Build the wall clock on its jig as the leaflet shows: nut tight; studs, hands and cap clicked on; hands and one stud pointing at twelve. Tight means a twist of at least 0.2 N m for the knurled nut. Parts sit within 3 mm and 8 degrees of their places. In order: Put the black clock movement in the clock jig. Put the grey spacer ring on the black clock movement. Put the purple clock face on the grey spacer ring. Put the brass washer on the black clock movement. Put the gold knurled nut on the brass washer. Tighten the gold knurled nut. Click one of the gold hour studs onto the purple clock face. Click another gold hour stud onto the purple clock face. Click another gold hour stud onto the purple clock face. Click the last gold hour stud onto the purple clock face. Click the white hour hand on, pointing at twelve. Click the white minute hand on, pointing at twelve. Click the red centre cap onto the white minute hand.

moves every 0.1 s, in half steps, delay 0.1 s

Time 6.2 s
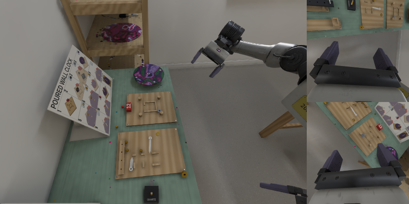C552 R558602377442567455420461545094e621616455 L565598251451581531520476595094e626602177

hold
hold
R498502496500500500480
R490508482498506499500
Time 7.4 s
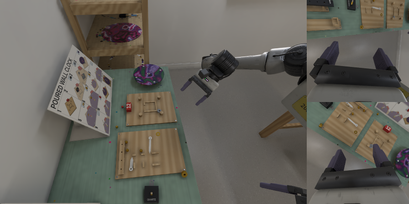C552 R538616341436570470436473572074e586633418 L565598251451581531520476595094e626602177

R445542397490528494500e449508402
R444542399489530496500e451484419
R443542401490530497500e451472422
R442542398490528497500e456468418
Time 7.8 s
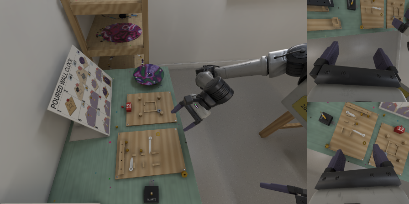C552 R526625318433571479453481586074e575631398 L565598251451581531520476595094e626602177

R442542398489528496500e460464415
R444544399488528497500e461454414
R444544399488528497500e464444408
R442542398487528499500e469434400
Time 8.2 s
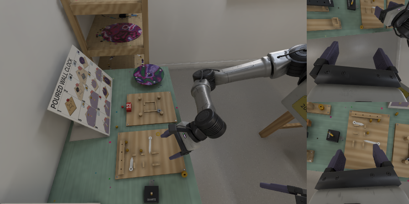C552 R514635295431572488472489595074e566621377 L565598251451581531520476595094e626602177

R444542399487528499500e479434392
R447542405488528500500e493442384
R453536416488524500500e506458385
R463528433491518499500e515472402
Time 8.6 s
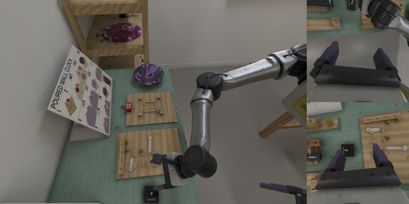C552 R502643274429570497492497600074e565608352 L565598251451581531520476595094e626602177

R472522453494514499500e519482422
R486512477
R497506493
R499506502498500499500
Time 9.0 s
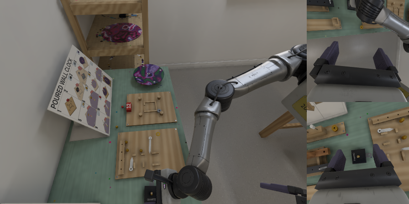C552 R499645268429571500499499600074e567605341 L565598251451581531520476595094e626602177

hold
R501504498
R499512497
R499524497
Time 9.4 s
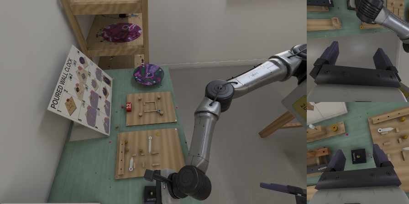C552 R499647267429571499499500600074e567606341 L565598251451581531520476595094e626602177

R498538496498502499500e507508485
R497544493e508506479
R496544495e510512480
R498542496
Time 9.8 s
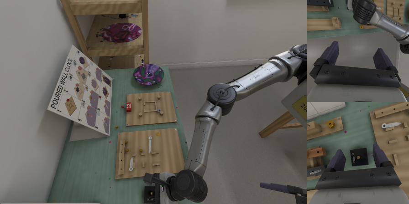C552 R498656266430571499500501600074e569608337 L565598251451581531520476595094e626602177

R498532499
R500520500
R500508500
hold
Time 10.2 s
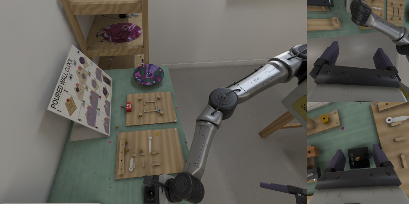C552 R498661266429571499500501600074e571611335 L565598251451581531520476595094e626602177

hold
R500500500500502500460
R500500500500502500460
R500500500500500500460
hold
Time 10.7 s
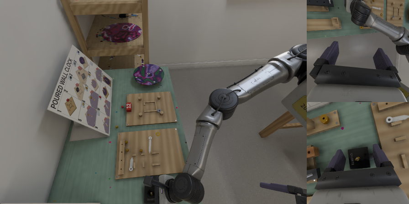C552 R498661266429571500500501600074e571611335 L565598251451581531520476595094e626602177

R500500500500500500460
R500500500500500500460
R500500500500500500490
R500500500500500500490
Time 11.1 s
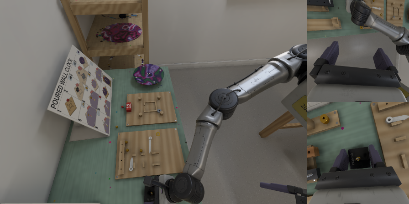C552 R498661266429571500500501600055e571611335 L565598251451581531520476595094e626602177

R500500500500500500490
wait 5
R501484503500498500500
R499468509500496500500
R498460527500488500500
R497460547501478498500
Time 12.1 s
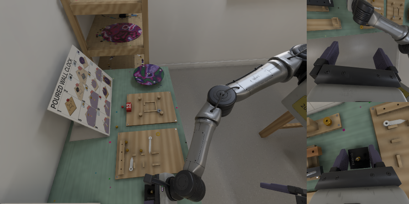C552 R498655268429571496496501600055e568608342 L565598250451581531520476595094e626602177

R499470576501464498500
R501482596500454496500
R500492612500448496500
R502494618502444497500
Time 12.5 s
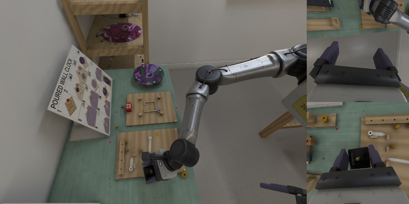C552 R498650288435572475465500593055e562605373 L565598251451581531520476595094e626602177

R502496620502440497500e515476654
R502498620499442497500e522470634
R503498611499448497500
R503498600501452498500e528476589
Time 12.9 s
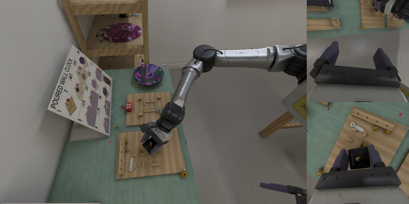C552 R498650314452574452429500571055e565600402 L565598251451581531520476595094e626602177

R503498595501454498500e527488572
R503498595503454499500
R502496597503454499500
R504498605503450499500
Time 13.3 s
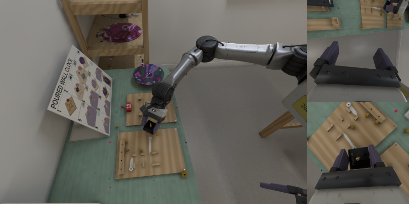C552 R499649334472575440410500543055e572600416 L565598251451581531520476595094e626602177

R504498617503446499500
R505502615503446499500
R504506605503450499500
R504516582503462499500
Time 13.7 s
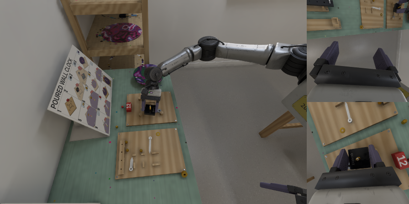C552 R500649359497576435400500505055e575603421 L565598251451581531520476595094e626602177

R503524558503474499500
R502528532503484499500
R500526512
R499516502500498500500
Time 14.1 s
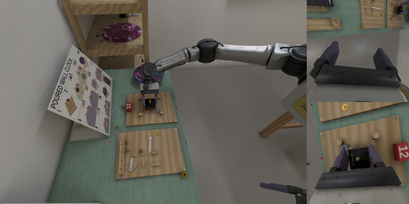C552 R500654367506577436400500491055e575606420 L565598251451581531520476595094e626602177

hold
hold
R499504502502500501500
R499506502
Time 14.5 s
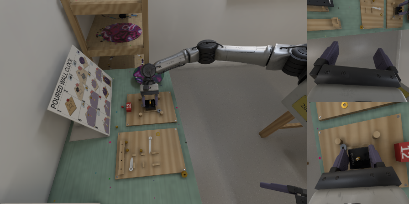C552 R500655368506577436400500491055e575606419 L565598251451581531520476595094e626602177

R502508501
R502510501
R500508500
R499504497
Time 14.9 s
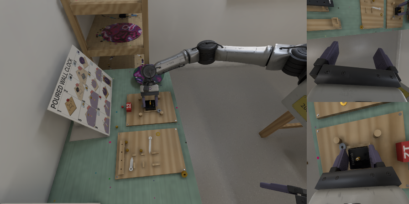C552 R500657368506577436400500491055e575607419 L565598251451581531520476595094e626602177

R499502497
R501504498497500501500
R501506498493500500500
R500508500489500498500
